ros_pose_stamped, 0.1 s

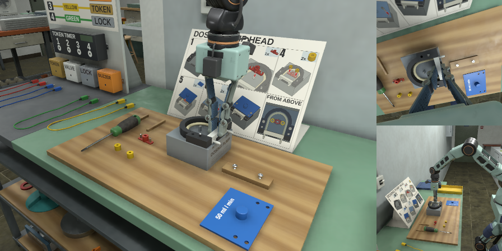R 564 -109 905, 0 1 -100, 0 -100 -1, 13. Base. Camera 65 -375 1191, 73 51 -45, 57 -82 0
pose: {position: {x: 0.5637, y: -0.1088, z: 0.9049}, orientation: {x: -1.000, y: -0.002, z: 0.001, w: 0.005}}
gripper: {position: 0.0128}
base: {forward: 0.0000, left: 0.0000, turn_left: 0.000}

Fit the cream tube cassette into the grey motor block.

pose: {position: {x: 0.5638, y: -0.1088, z: 0.9039}, orientation: {x: -1.000, y: -0.002, z: 0.001, w: 0.005}}
gripper: {position: 0.0230}
base: {forward: -0.0001, left: 0.0002, turn_left: 0.000}
